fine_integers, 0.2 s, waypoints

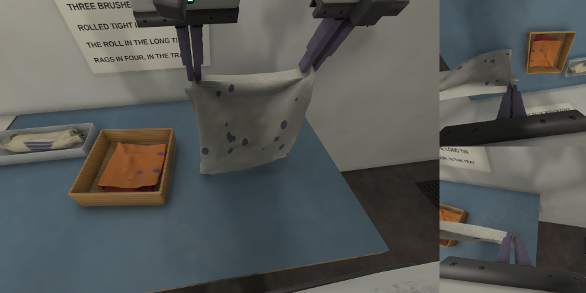R 491 -260 324, 37 0 -93, -3 -100 -2, 10. L 500 -27 324, 37 -1 -93, 4 100 0, 2. Base. Head -10 50. Camera 146 -14 519, 63 -11 -76, -18 -98 0
49084,-26018,32368,-30742,532,-5977,1020,50027,-2675,32379,546,27590,-90,244,0,0,0,-1766,8709

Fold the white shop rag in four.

48467,-25603,30675,-30766,541,-5707,766,49412,-2250,30788,533,27776,-173,365,3,-2,0,-1786,8708
